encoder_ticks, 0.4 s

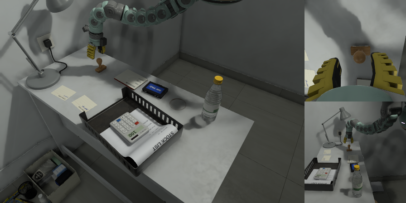R joints 70 19 -12 13 -14 -33 -150, 538 -399 106, 11 -13 -99, -99 -11 -10, 55. Torso joints 600. Camera 1140 427 687, -58 -44 -69, -60 80 0
2844,2261,1908,2196,1894,1667,342,55,600

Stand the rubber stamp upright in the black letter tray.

2847,2263,1910,2194,1897,1670,343,53,600
